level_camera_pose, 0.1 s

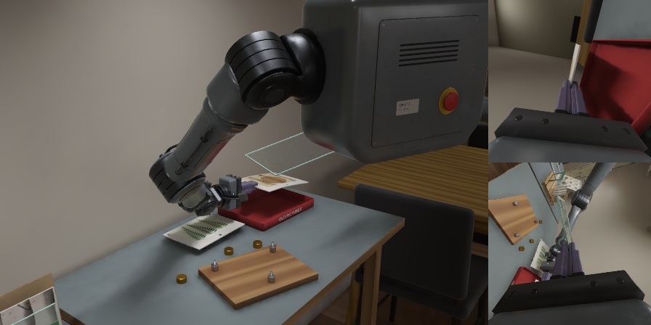R 235 357 1285, -89 21 -40, -19 -98 -9, 2. L 17 573 1481, 69 7 72, -4 100 -5, 3. Base. Camera 682, 0 32 95, 100 1 0
R559589571411521460481402491002 L504643620569507572496600495003 B500500500

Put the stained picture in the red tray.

R559589571411520460482402492000 L504645621569507572496600495000
